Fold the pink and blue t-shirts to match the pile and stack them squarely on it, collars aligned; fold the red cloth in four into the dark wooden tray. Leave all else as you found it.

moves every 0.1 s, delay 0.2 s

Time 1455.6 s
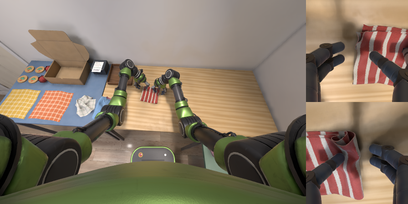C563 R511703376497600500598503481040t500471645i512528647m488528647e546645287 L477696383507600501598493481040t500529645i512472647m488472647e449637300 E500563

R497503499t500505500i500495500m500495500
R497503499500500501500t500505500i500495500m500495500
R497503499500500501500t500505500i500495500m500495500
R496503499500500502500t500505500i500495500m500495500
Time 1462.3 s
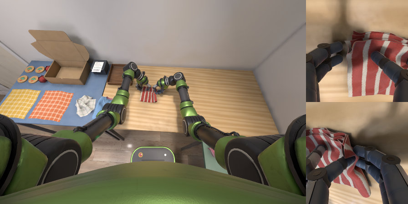C563 R506703377461592499591538481000t500490645i512502646m488503646e551644289 L480703384503600500598497481045t500532645i512469646m488469646e451636302 E500563

hold
Lm500499501
hold
hold
Lt500501501
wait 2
Li500500501m500499501
hold
Lt500499500i500501501m500501501
L501505498t500495500i500505500m500505500
L502505498
L504505498500500499500t500495500i500505500m500505500
L504504497t500495500i500505500m500505500
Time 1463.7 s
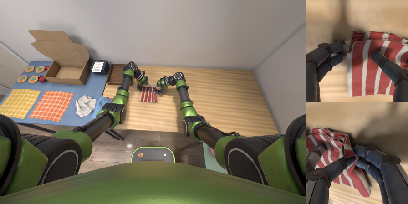C563 R506703377461592499591538481000t500490645i512502646m488503646e551644289 L480703384503600500598497481044t500531646i512469647m488470647e451636302 E500563

L504504497500500498500t500495500i500505500m500505500
L504505497t500495500i500505500
L504505497500500498500t500495500i500505500m500505500
L504505497500500497500t500495500i500505500
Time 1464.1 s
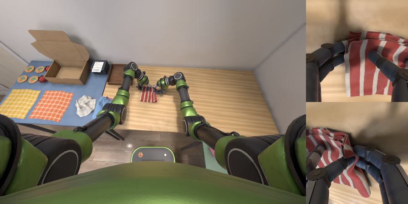C563 R506703377461592499590538481000t500490645i512502646m488503646e551644289 L481703383504600500598496481035t500526645i512475647m488473646e451636302 E500563

L505505497t500495500i500505500
L505505497500499496500t500495500i500505500
L505505497500499496500t500495500i500505500
L505505497500500495500t500495500i500505500
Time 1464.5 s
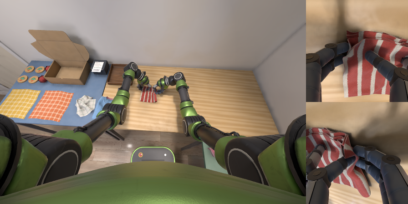C563 R506703377461592499591538481000t500490645i512502646m488503646e551644289 L482702383506600500598494481027t500521646i512480647m488474646e451636301 E500563

L504505496499500494500t500495500i500505500m500499501
L505505496499500493500t500495500i500506500
L505505496500500492500t500494500i500506500
L505506496500500490500t500494500i500506500m500499501
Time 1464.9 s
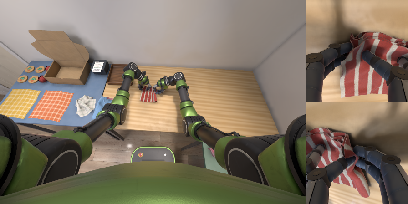C563 R506703377461592499591538481000t500490645i512502646m488503646e551644289 L483702383509600500598491481019t500516646i512485647m488474646e451636301 E500563

L504506496500500491500t500494500i500506500m500499501
Lt500494500i500507500m500499501
L502506497t500494499i500507499m500499501
L502506497500500497500t500493499i500509498m500499501
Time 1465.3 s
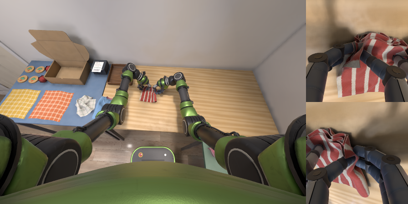C563 R506703377461592499591538481000t500490645i512502646m488503646e551644289 L485702383517599500597483481012t500510646i512490648m488470645e450636301 E500563

Lt500495498i500506497m500500501
L501505497t500484492i500515493m500510500
L501505497t500474484i500524488m500519497
Lt500469479i500528484m500524495
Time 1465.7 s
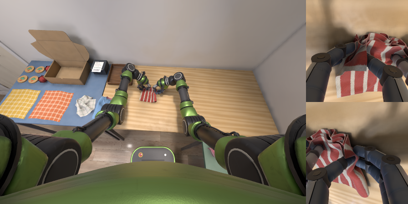C563 R506703377461592499591538481000t500490645i512502646m488503646e551644289 L485702383519598500596481481011t500508647i512491649m488468645e449636301 E500563

hold
Lt500471481i500529485
hold
hold
